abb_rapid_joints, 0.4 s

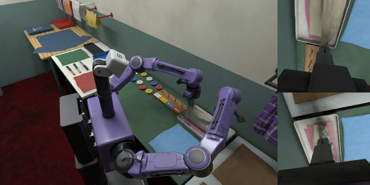R joints 112 34 87 71 -36 -122 -26, 600 -200 156, 11 3 -99, -95 -28 -11, 2. L joints 129 5 65 68 -20 -105 12, 544 -4 156, 11 3 -99, -96 -27 -11, 2. Torso joints 541. Base. Camera -2 -633 887, 25 73 -63, 94 -35 -3
T_ROB_R: MoveAbsJ [112.3,34.2,86.7,71.3,-35.7,-122.1,-26.0], vmax, fine, tool0;
T_ROB_R: g_MoveTo 2.1;
T_ROB_L: MoveAbsJ [128.9,5.1,65.0,67.6,-19.8,-104.8,12.3], vmax, fine, tool0;
T_ROB_L: g_MoveTo 2.0;
Set_torso [541.4];
Set_base [0.0,0.0,0.0];

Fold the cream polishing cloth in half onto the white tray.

T_ROB_R: MoveAbsJ [114.2,29.1,89.5,61.9,-40.1,-119.1,-31.2], vmax, fine, tool0;
T_ROB_R: g_MoveTo 0.9;
T_ROB_L: MoveAbsJ [130.4,1.9,65.6,58.1,-22.3,-109.0,9.7], vmax, fine, tool0;
T_ROB_L: g_MoveTo 1.2;
Set_base [0.1,0.0,0.0];
